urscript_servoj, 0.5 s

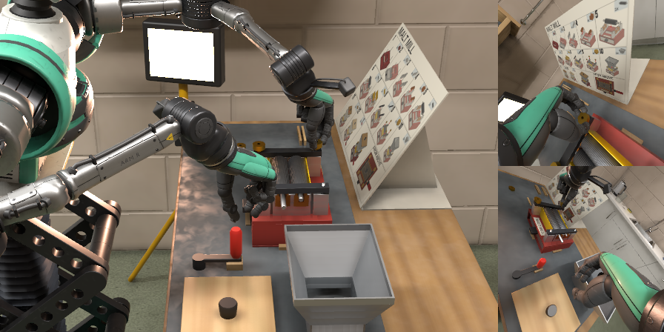R joints -25 82 42 132 88 -63 3, 414 -270 203, 0 0 -100, 82 57 0, 18, tips 15 31 124, 23 63 125, 6 64 125, -10 40 66, -21 39 60. L joints 101 15 -97 80 63 -106 122, 572 67 152, -1 1 -100, -50 -86 0, 17, tips 15 -31 124, 24 -62 125, 6 -64 125, -10 -43 56, -22 -42 51. Torso joints 216. Base. Camera 385 -1299 858, 3 87 -49, 100 -4 0
servoj([-0.4369, 1.4326, 0.7293, 2.3051, 1.5424, -1.0996, 0.0521]) # right
rq_move(208) # right
set_thumb([0.015, 0.031, 0.124]) # right
set_index([0.023, 0.063, 0.125]) # right
set_middle([0.006, 0.064, 0.125]) # right
set_ring([-0.010, 0.040, 0.066]) # right
set_little([-0.021, 0.039, 0.060]) # right
servoj([1.7712, 0.2572, -1.6946, 1.4006, 1.1001, -1.8423, 2.1318]) # left
rq_move(211) # left
set_thumb([0.015, -0.031, 0.124]) # left
set_index([0.024, -0.062, 0.125]) # left
set_middle([0.006, -0.064, 0.125]) # left
set_ring([-0.010, -0.043, 0.056]) # left
set_little([-0.022, -0.042, 0.051]) # left
set_torso([0.216])
set_base([0.000, 0.000, 0.0000])

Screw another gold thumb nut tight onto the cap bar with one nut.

servoj([-0.4362, 1.4350, 0.7294, 2.3045, 1.5434, -1.0991, 0.0534]) # right
rq_move(206) # right
set_little([-0.022, 0.039, 0.060]) # right
servoj([1.7965, 0.4438, -1.7192, 1.6556, 0.9916, -1.5717, 1.7688]) # left
rq_move(252) # left
set_thumb([0.017, -0.052, 0.116]) # left
set_index([0.022, -0.053, 0.122]) # left
set_middle([0.005, -0.052, 0.120]) # left
set_ring([-0.011, -0.042, 0.056]) # left
set_little([-0.021, -0.041, 0.052]) # left
